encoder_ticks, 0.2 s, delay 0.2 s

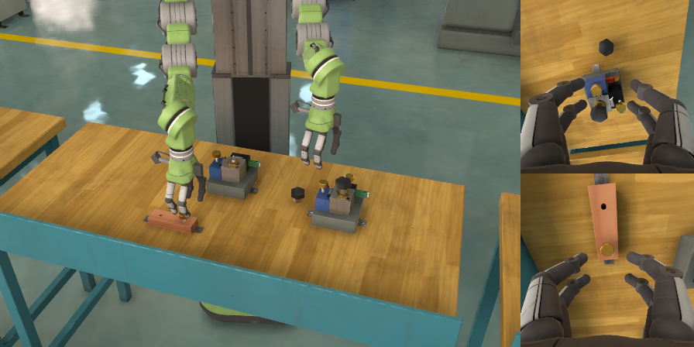R joints -9 16 39 39 142 115 -10, 587 -114 88, 0 0 -100, -95 32 0, 54, tips 19 -35 147, 18 35 146, -18 35 146, -18 -35 147. L joints 5 -25 85 47 50 -134 16, 476 232 175, 0 0 -100, -88 48 0, 64, tips 19 40 147, 18 -40 147, -18 -40 147, -18 40 147. Torso joints 847. Base. Camera 1732 171 991, -82 -7 -57, -7 100 -2
1941,2232,2488,2493,3661,3358,1933,54,19,-35,147,18,35,146,-18,35,146,-18,-35,147,2105,1759,3013,2580,2618,519,2233,64,19,40,147,18,-40,147,-18,-40,147,-18,40,147,847,0,0,2048

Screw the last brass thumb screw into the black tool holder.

1940,2240,2455,2481,3687,3307,1881,32,19,-23,145,18,20,143,-18,20,143,-18,-20,144,2105,1759,3013,2580,2618,519,2233,64,19,40,147,18,-40,147,-18,-40,147,-18,40,147,847,0,0,2048
